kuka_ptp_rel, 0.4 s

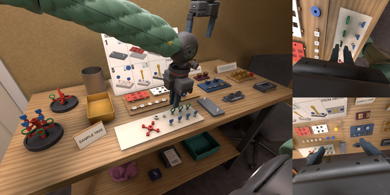R joints -3 113 22 110 -62 99 -153, 574 -547 266, 0 0 -100, 0 -100 0, 110. L joints 125 -9 -103 105 -59 66 9, 446 -342 67, 0 0 -100, -100 7 0, 16. Torso joints 475. Camera 136 -51 390, 71 -39 -59, -48 -88 0

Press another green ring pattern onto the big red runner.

R: PTP_REL {A1 0.07, A2 -0.08, A3 -0.04, A4 -0.01, A5 -0.04, A6 0.05, A7 -0.03}
L: PTP_REL {A1 -0.36, A2 -0.32, A3 -0.42, A4 0.05, A5 -0.47, A6 -0.44, A7 0.26}
